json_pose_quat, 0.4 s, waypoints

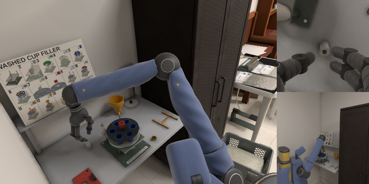R 681 155 104, 0 0 -100, -40 92 -1, 27, tips 0 -26 177, 15 24 178, -15 24 178. Base. Camera -143 290 838, 71 -45 -54, -58 -81 -10
{"arm": {"position": [0.681, 0.155, 0.104], "rotation": [0.000, -0.204, 0.979, -0.003], "gripper": 0.027, "thumb": [0.000, -0.026, 0.177], "index": [0.015, 0.024, 0.178], "middle": [-0.015, 0.024, 0.178]}, "base": [0.000, 0.000, 0.000]}

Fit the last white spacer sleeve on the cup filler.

{"arm": {"position": [0.680, 0.155, 0.091], "rotation": [0.000, -0.202, 0.979, -0.001], "gripper": 0.028, "thumb": [0.000, -0.025, 0.176]}, "base": [0.000, 0.000, 0.001]}
